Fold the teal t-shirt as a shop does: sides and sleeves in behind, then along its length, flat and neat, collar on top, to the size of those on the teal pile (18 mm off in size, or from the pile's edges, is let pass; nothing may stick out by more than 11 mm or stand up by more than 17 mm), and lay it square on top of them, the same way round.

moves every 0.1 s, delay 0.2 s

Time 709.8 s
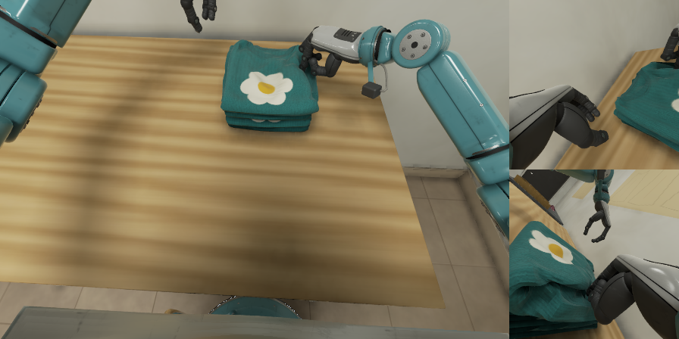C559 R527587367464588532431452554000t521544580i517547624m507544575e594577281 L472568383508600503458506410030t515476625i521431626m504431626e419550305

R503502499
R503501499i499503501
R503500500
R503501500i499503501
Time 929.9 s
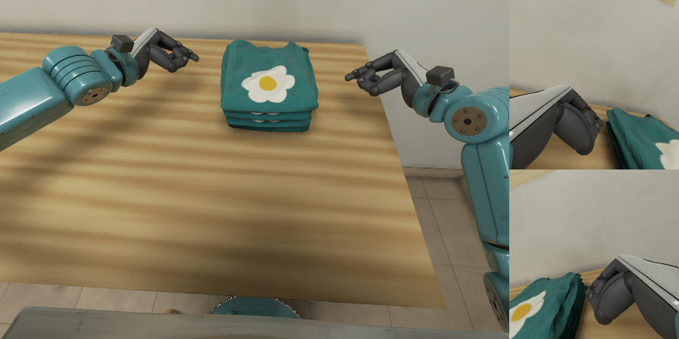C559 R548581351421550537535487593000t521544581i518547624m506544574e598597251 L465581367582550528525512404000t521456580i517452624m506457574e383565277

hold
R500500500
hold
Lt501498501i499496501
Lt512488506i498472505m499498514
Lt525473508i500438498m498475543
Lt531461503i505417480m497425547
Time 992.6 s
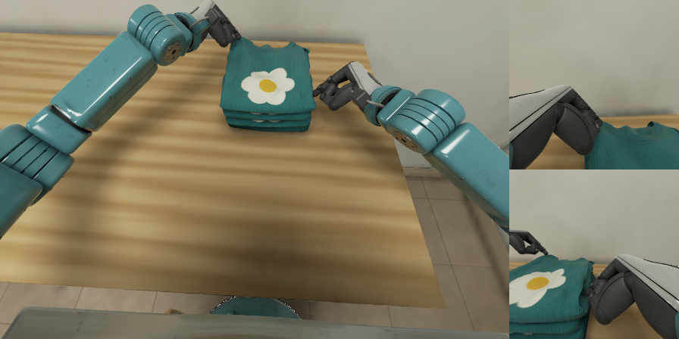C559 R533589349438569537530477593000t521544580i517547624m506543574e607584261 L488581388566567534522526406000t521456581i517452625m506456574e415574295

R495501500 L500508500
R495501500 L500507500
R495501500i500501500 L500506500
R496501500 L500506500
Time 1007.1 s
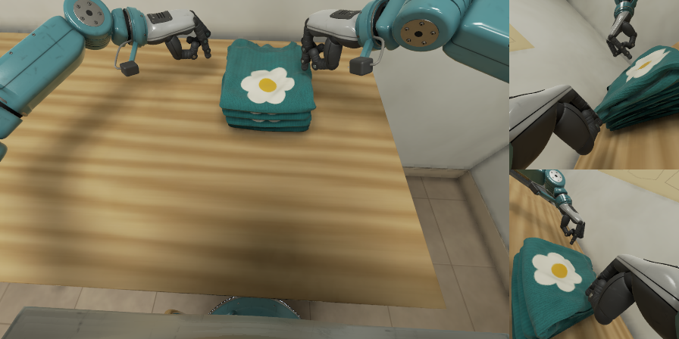C559 R525577356482596523443471577000t521544580i518548625m506543574e608544285 L471585377544585528425552459000t521456581i517452624m506456574e400563292

R499505494
R499505497e501498499
R500507499e501499499
R500506500
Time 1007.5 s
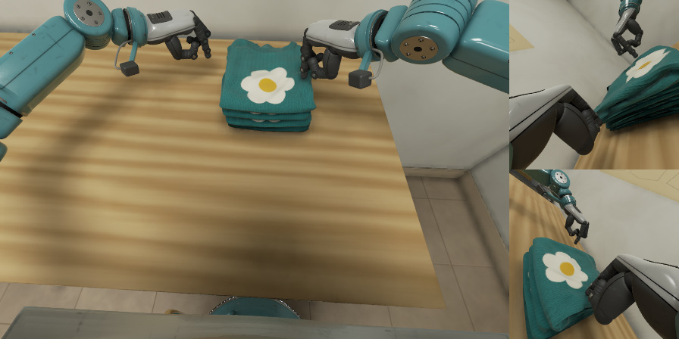C559 R525579353482596523443471577000t521544580i518548625m506543574e609546284 L471585377544585528425552459000t521456581i517452624m506456574e400563292

R500507500
R500507500
R500507500
R500507500
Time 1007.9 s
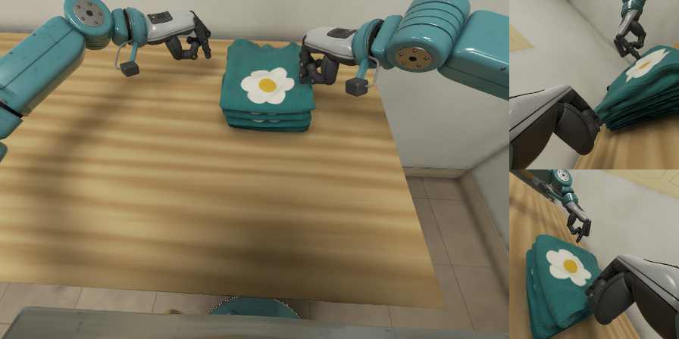C559 R525582352482596523443471577000t521544580i518548625m506543574e609546283 L471585378544585528425552459000t521456581i517452624m506456574e400563292

R500506500
R500504500
hold
Ri499500500
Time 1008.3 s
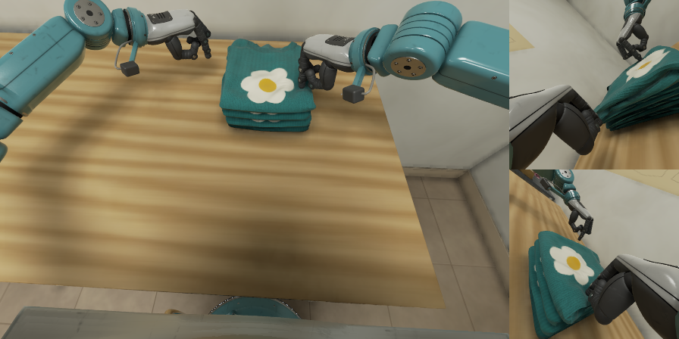C559 R525585352482596523443471577000t521544580i518548625m506543574e609548283 L471585378544585528425552459000t521456581i517452624m506456574e400563293

hold
hold
R500503500
R500505500
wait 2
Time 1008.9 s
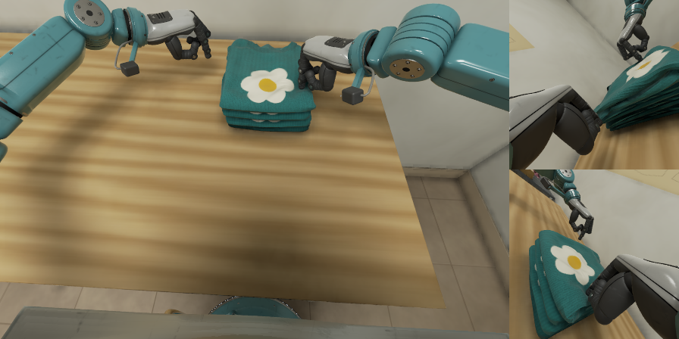C559 R525585352482596523443471577000t521544580i517548625m506543574e609548283 L471585378544585529425552459000t521456581i517452624m506456574e400563293

hold
R500502500
hold
hold
R501502500
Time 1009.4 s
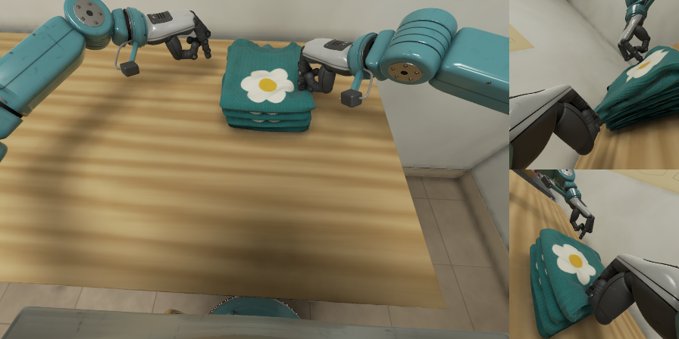C559 R525586352482596523443471577000t521544580i517548625m506543574e609549283 L471585378544585529425552459000t521456581i517452624m506456574e400563293

R502502500
hold
R502502500
R502502500
R502502500
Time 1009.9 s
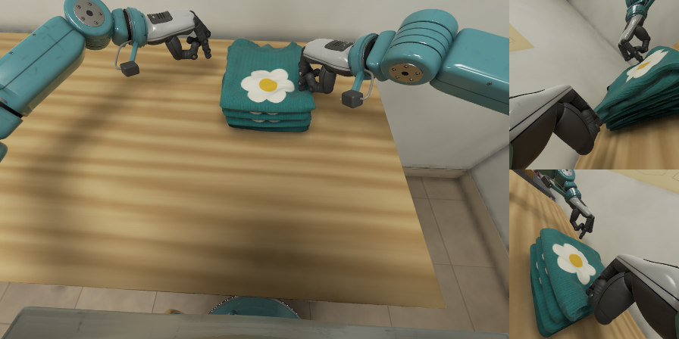C559 R525587352482596523443471577000t521544580i517548625m506543574e609549283 L471585378544585529425552459000t521456581i517452624m506456574e400563293

hold
hold
R501499500
R501495500i500498499
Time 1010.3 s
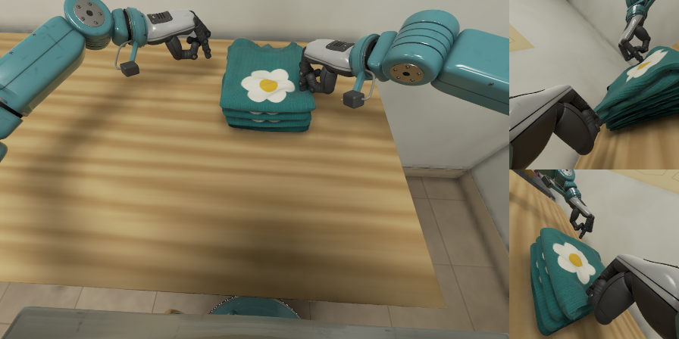C559 R525587352482596523443471577000t521544580i517549625m506543574e609549283 L471585378544585529425552459000t521456581i517452624m506456574e400563293

R501492501
R500489501
R500488500501499500500
R501488501502498501500i500501501
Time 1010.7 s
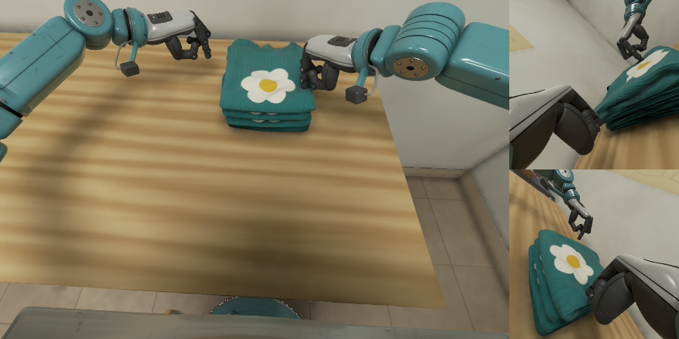C559 R526584352482596523443471577000t521544580i517547624m506543574e609548282 L471585378544585528425552459000t521456581i517452624m506456574e400563293

R503487505502497502500
R506487508503495502500
R508489511504494502500
R510491514504494502500
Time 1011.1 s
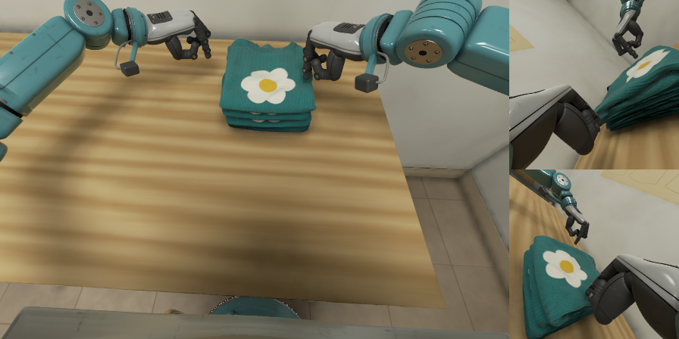C559 R526579354479595524441468574000t521544580i517548625m506543574e610546282 L471585378544585529425552459000t521456581i517452624m506456574e400563293

R511495515504494503500
R512500514504494503500
R513503514504495503500
R514504515504495503500
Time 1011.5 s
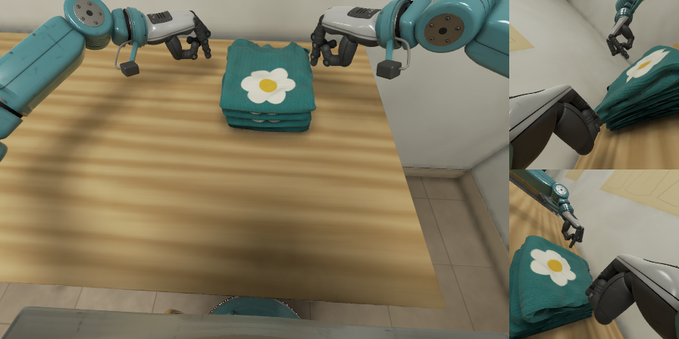C559 R531576360474592528436462566000t521544580i517548625m506543574e612545281 L471585378544585529425552459000t521456581i517452624m506456574e400563292

R514506514504495503500
R514506513504494502500
R512506512503495502500
R510507510503495502500
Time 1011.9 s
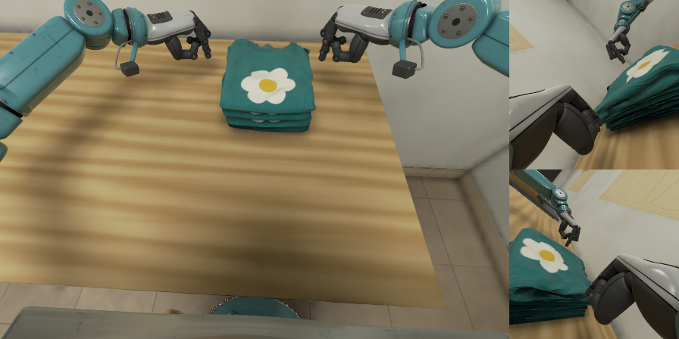C559 R536578366467589531433455559000t521544580i517548625m506543574e612548280 L471585378544585529425552459000t521456581i517452624m506456574e400563292

R509509508503496502500
R508509507503497502500
R506509506502498501500
R505509505502498501500
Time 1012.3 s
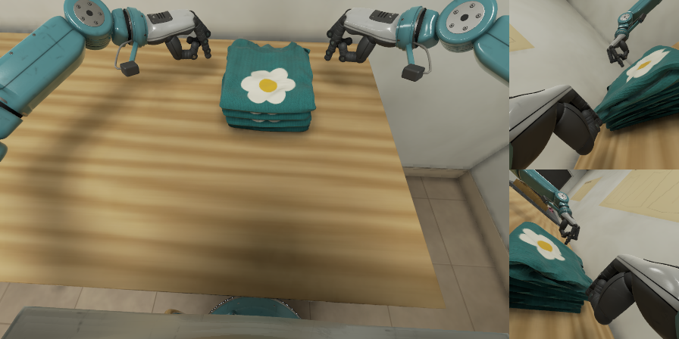C559 R541581370462587532431451552000t521544580i517548625m506543574e610554281 L471585378544585529425552459000t521456581i517452624m506456574e400563293

R504508504
R503507503501499501500
R502504502
hold
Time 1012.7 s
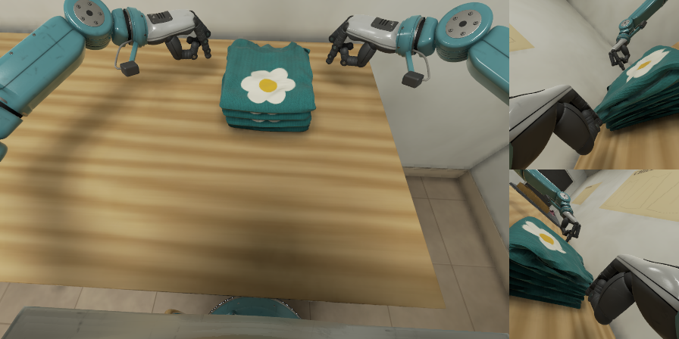C559 R543584372460586533430448549000t521544580i517548625m506543574e608558281 L471585378544585529425552459000t521456581i517452624m506456574e400563292

R500500500
hold
R500499500
R501497498 L499497498
R501493496499501499500e506491498 L498493496499499501500
R502490495e508488497 L497490494
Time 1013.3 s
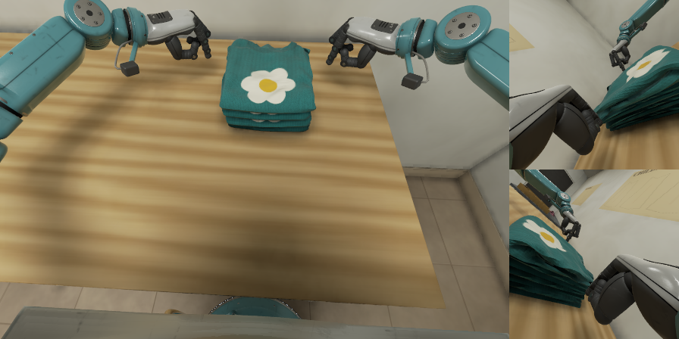C559 R543585372460585533430448549000t521544580i517548625m506543574e608559281 L471585378544585529425552459000t521456581i517452624m506456574e400563293

R502487494499502499500 L497489493500499501500
R502487492499502499500 L497487491500498501500e487488495
R502485490499502499500 L496485490499497501500
R502484488499503499500 L496484488499497501500
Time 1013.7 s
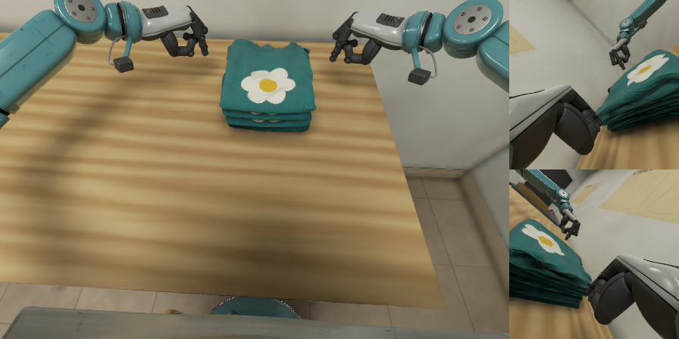C559 R544581370461586533430449551000t521544580i517548625m506543574e611555280 L470581375542586528425551457000t521456581i517452624m506456574e397561291

R501484487499503499500 L497484486499497501500
R501484486499504499500 L497484484499496501500
R500484485498505499500 L497484483498496501500
R500484484498505499500 L498484483498495501500
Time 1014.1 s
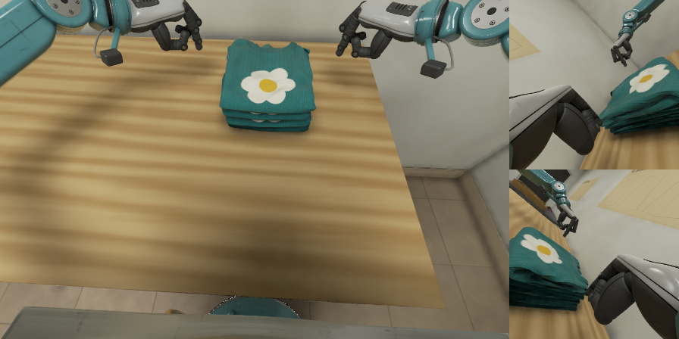C559 R545574365464587533432451554000t521544580i517548625m506543574e615549276 L468574370540587530427549453000t521456581i517452624m506456574e390555288

R500485483498505499500 L499485483498495501500
R499486482498505499500 L499486482498495501500
R498486482498504499500 L499487482499496501500
R498488483499504499500 L500488482499496501500
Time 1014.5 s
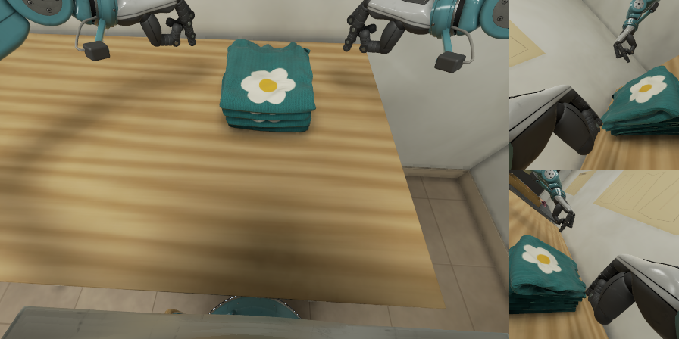C559 R545568359468589534435454560000t521544580i517548625m506543574e620543272 L467568363536588530429547447000t521456581i517452624m506456574e385550285

R498490484499504499500 L500489483498496501500
R498492485498504500500 L501491485498496501500
R498492487499503500500 L501492487499497501500
R498494489499502499500 L501494489500498500500
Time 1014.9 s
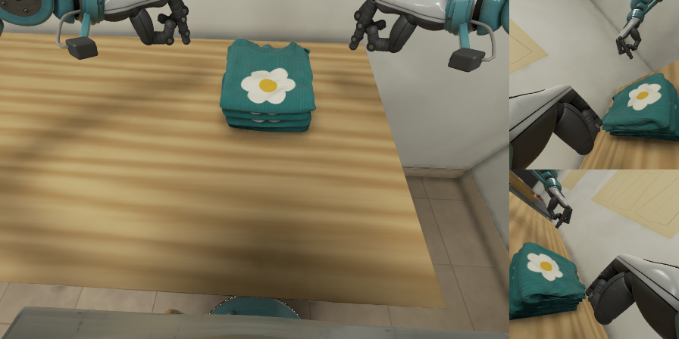C559 R544562351472590534439456565000t521544580i517548625m506543574e623540268 L466562355532589531432545441000t521456581i517452624m506456574e381547281

R498496491499502499500 L501495491499498500500
R499498495 L500498495
hold
hold
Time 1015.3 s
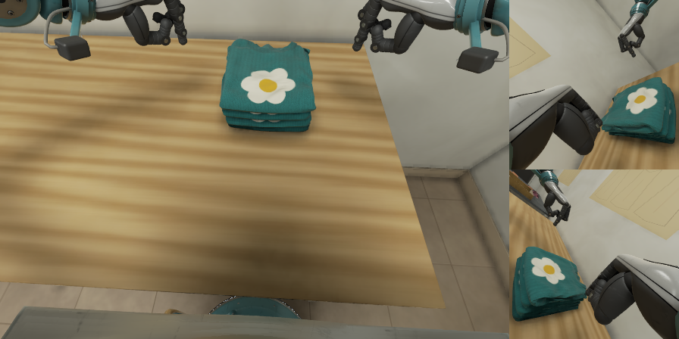C559 R543560346474590534441457568000t521544580i517548625m506543574e624538266 L467560350531590531435544438000t521456581i517452624m506456574e379545280

hold
Rt500500502i499503501m500500501
Rt499498518i499517504m500501512
Rt497481539i500533505m499510532
Rt495458541i501549499m498538546
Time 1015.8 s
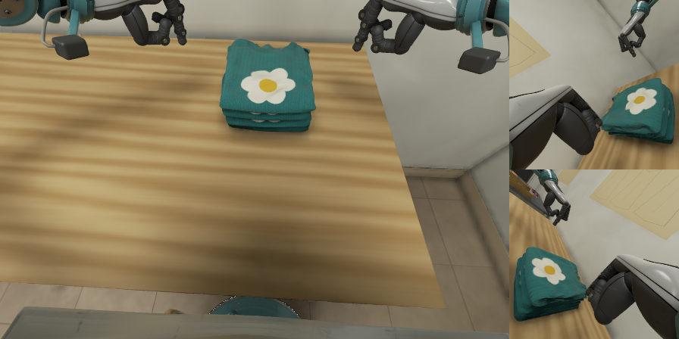C559 R543560346474590534441457569000t521544581i517549625m506543575e624538266 L467560350530590531435543438000t521456581i517452624m506456574e379545280

Rt495448526i504538497m498559538
Rt497462508i502526496m499546521
Rt499479499i503515496m500528503
Rt500491498i502510497m500513499
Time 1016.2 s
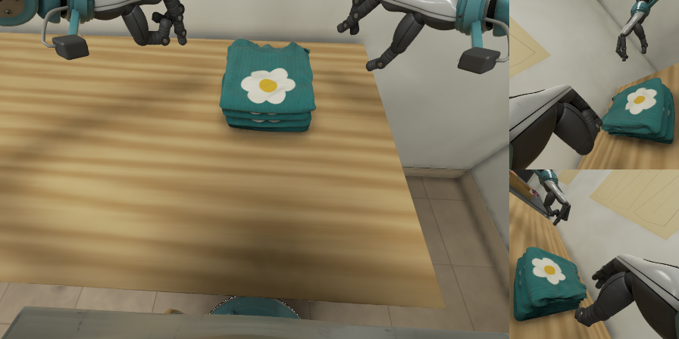C559 R543560346474590534441457569073t516502625i519594627m504586625e624538266 L467560350530590531435543438000t521456581i517452624m506456574e379545280

Rm500508499
hold
Lt500500501i500498501m500500501
Lt499501513i499487504m500500508
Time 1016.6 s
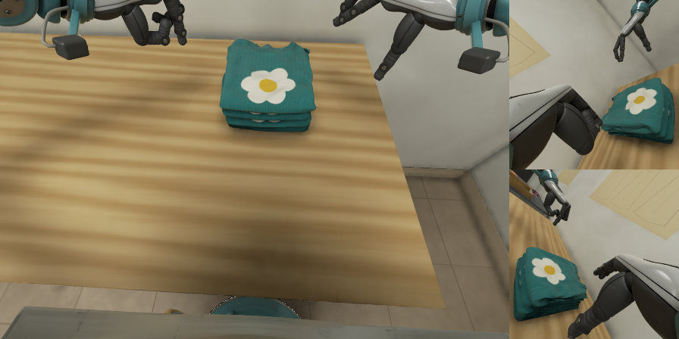C559 R543560346474590534441457569096t515488623i521603625m504606625e624538266 L467560350530590531435543438000t521456581i517452624m506456574e379545280

Lt497514535i500466505m499491529
Lt495541542i501455501m498463546
Lt495553530i504458497m498440542
Lt497541512i504471495m499453524
Lt499523499m500471504
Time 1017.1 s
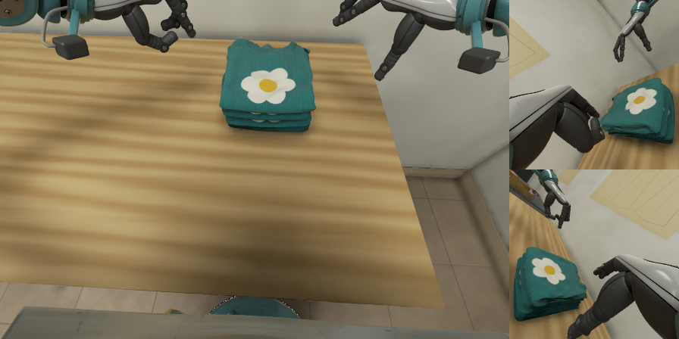C559 R543560346474590534441457569096t515488623i521603625m504606625e624538266 L467560350530590531435543438016t518467613i517423629m505449602e379545280

Lt500509498m500487499
hold
hold
hold
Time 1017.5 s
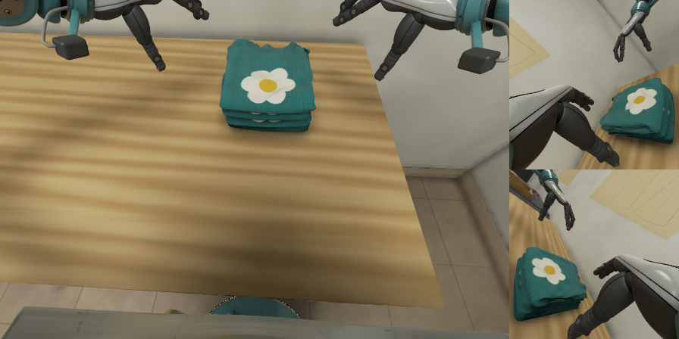C559 R543560346474590534441457569096t515488623i521603625m504606625e624538266 L467560350530590531435543438096t515510624i521394624m504399625e379545280

hold
hold
hold
hold
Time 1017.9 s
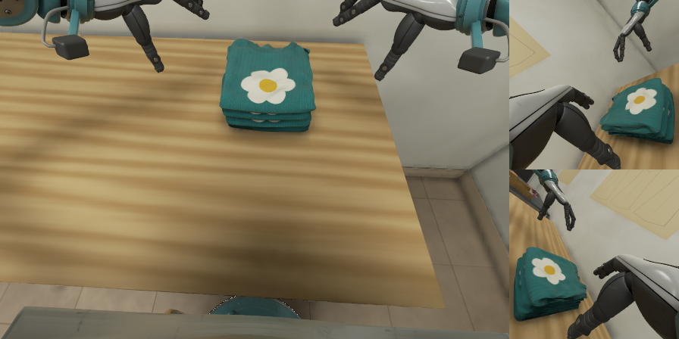C559 R543560346474590534441457569096t515488623i521603625m504606625e624538266 L467560350530590531435543438096t515512623i521394624m504394625e379545280

hold
hold
hold
hold
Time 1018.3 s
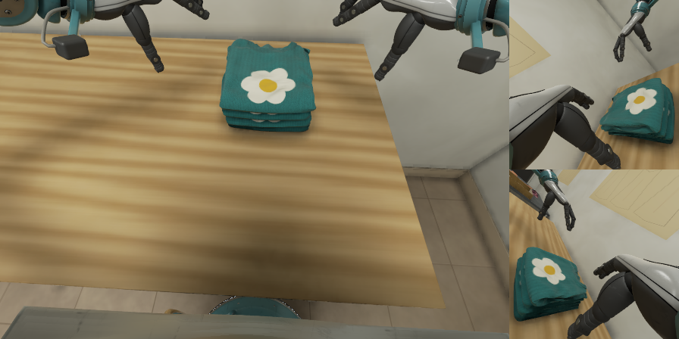C559 R543560346474590534441457569096t515488623i521603625m504606625e624538266 L467560350530590531435543438096t515512623i521394624m504394625e379545280

hold
hold
hold
hold
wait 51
done
